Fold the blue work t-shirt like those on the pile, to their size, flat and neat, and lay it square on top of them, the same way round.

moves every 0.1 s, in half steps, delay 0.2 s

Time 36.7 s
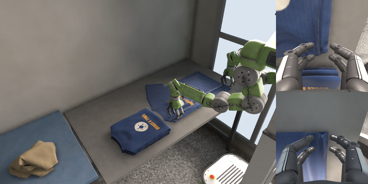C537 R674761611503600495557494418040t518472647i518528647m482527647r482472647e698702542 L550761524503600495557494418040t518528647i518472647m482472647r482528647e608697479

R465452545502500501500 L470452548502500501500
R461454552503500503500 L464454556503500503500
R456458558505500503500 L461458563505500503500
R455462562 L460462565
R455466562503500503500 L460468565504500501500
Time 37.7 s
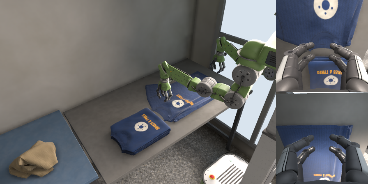C537 R653742638500600499557499418040t518472647i518528647m482527647r482472647e684688570 L531742553501600499557499418040t518528647i518472647m482472647r482528647e586682502

R471490542 L471490542
R477492534 L477492534
R486496520 L488494519
hold
hold
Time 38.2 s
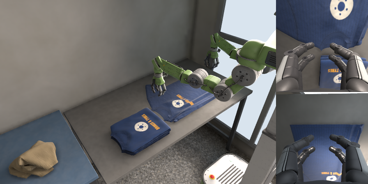C537 R645740650500600499557499418040t518472647i518528647m482527647r482472647e678681580 L523740565501600499557499418040t518528647i518472647m482472647r482528647e578675511

hold
L501498498500500502500
hold
R502502500 L502504500e499508502
R501514498e499512502 L502514500e499522502
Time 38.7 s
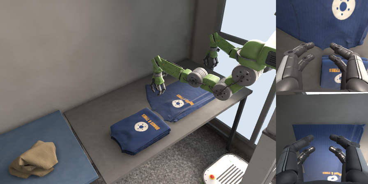C537 R645740650500600500557500418040t518472647i518528647m482527647r482472647e678681580 L523739565500600500557500418040t518528647i518472647m482472647r482528647e578676511

R501530498e499526502 L503530497e499536502
R501544498e499540502 L501544498e497544503
R501554498e499550502 L501554498e497548503
R501558498e499552502 L501558498e497550503
R501550498e499548502 L501552498e499548502
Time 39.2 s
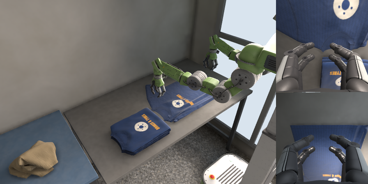C537 R645747650500600500557500418040t518472647i518528647m482527647r482472647e678689580 L523747565500600500557500418040t518528647i518472647m482472647r482528647e578685511

R501546498e499546502 L501546498e499546502
R501542498e499544502 L501542498e497546503
R501540498e499544502 L503538497e499544502
R501528498e499536502 L501528498e499536502
R501514498 L501514498
